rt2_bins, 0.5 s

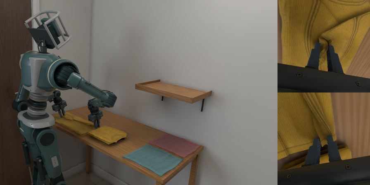R 423 -50 33, 25 4 -97, 96 11 26, 17. L 307 294 37, 30 4 -95, 95 10 30, 16. Base. Camera -582 -1430 754, 70 67 -24, 71 -70 8

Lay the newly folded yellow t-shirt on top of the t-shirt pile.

0 120 127 128 127 134 128 217 119 127 128 127 133 128 217 128 128 128
